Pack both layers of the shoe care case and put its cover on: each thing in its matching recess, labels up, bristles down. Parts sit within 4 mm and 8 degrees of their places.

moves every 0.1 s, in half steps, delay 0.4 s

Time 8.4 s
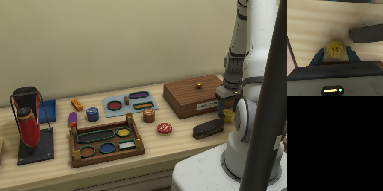C533 R583686500500600500407500463058e580541468

R500500500500500500486
R500500500
hold
hold
hold
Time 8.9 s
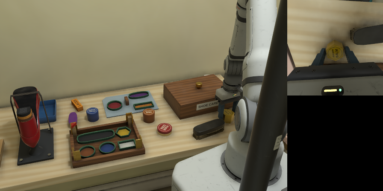C533 R583688500500600500407500463047e580541469

R500500500500500500496
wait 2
R500478500
R500454500
R498426499
R490416497
R461422492500506500500
R425438486500514500500
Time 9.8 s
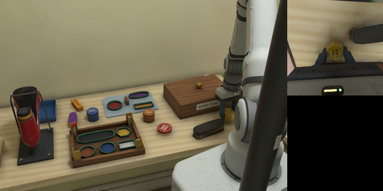C533 R583683500500600500407500463044e579538465

R396456481498518499500
R382468477500520500500
R376478476499522502500
R372484474499524502500
R371490476499524502500
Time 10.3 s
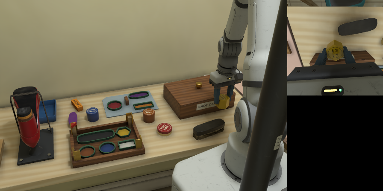C533 R570666498501600500405501470044e571528449

R371492476501522503500
R371494476501522503500
R371496476499522502500
R370498475499522502500
R371498476500524500500
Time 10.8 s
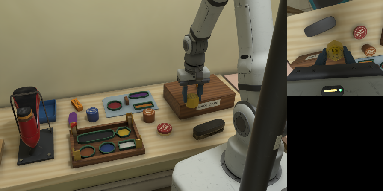C533 R538662492501600500401501490044e558527442

R371498476500524500500
R371502476499522502500
R371506476501522503500
R377508477501522503500
R398516482499518502500
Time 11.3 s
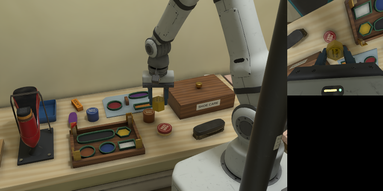C533 R506661486501600500400501510044e543530441

R426528489499514502500
R462554495
R486574497
R498570499
R500550500
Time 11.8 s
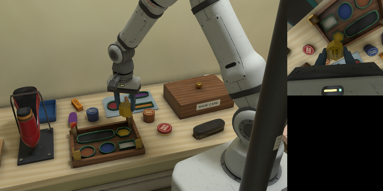C533 R480663481500600500403500525044e530536441

R502524501
hold
R500500500
hold
R500500500
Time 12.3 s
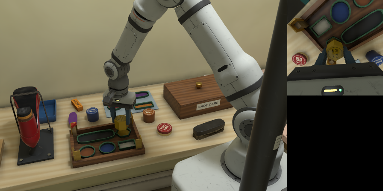C533 R477678480500600500404500527044e521544446

hold
R503502499
R505508498
R507514499500498500500
R504518500
R502518501
R500518500
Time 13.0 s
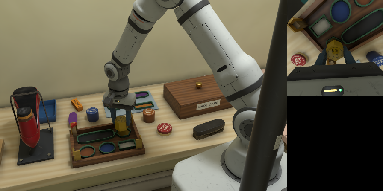C533 R477679480500600500404500527044e520545447

R500516500
R500518500
R500514500
R500508500
hold
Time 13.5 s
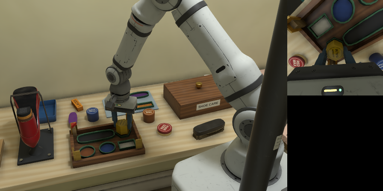C533 R478683480500600500404500526044e518547448

hold
R500502500500500500514
hold
hold
hold
hold
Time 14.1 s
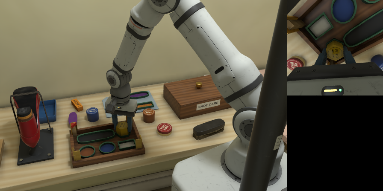C533 R478686480500600500404500526044e517549449

hold
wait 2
R500474500
R502448501
R509422508
R523418520500498500516
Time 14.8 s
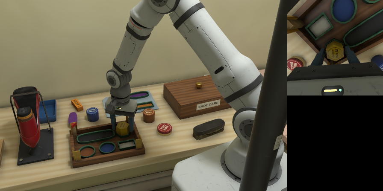C533 R478686481500600500404500526058e517549449

R551426549500496500500
R577442575500492500500
R595460592498490499500
R599474594499490497500
R600484595501490498500
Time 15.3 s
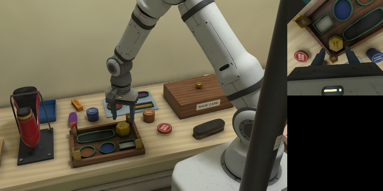C533 R481671483500600500403500525063e528539445

R601488598501490498500
R601492598500490500500
R601496598501490498500
R599498597501490498500
R601498598503490499500
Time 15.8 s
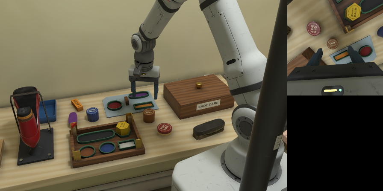C533 R505662506500600500401500517074e542537454

R601500598500490500500
R601502598500490500500
R599504597501492498500
R599508597501492498500
R599510597501490498500
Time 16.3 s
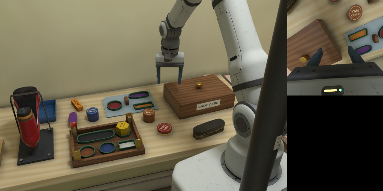C533 R531661531500600500400500508074e554542466

R599514597503490499500
R599520594503490499500
R598528591500490500500
R589544587500492500500
R577558575501492498500
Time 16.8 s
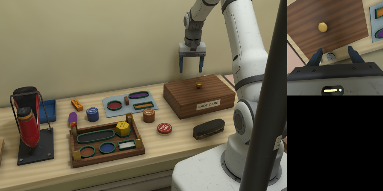C533 R556663555500600499400500500074e566553481

R547558547
R521548521
R504528505
R500510500502500501500
hold
